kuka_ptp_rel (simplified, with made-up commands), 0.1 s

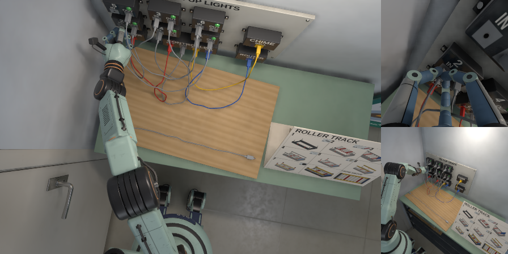R joints -30 37 85 52 -27 38, 709 314 1082, 92 14 -36, 19 -98 11, 3, tips 0 -13 146, 0 1 138, -11 10 145. Torso joints 270. Base. Camera 347 27 2015, 8 -1 -100, 17 -98 2

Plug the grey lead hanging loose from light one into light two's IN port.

GRIP(0.0)
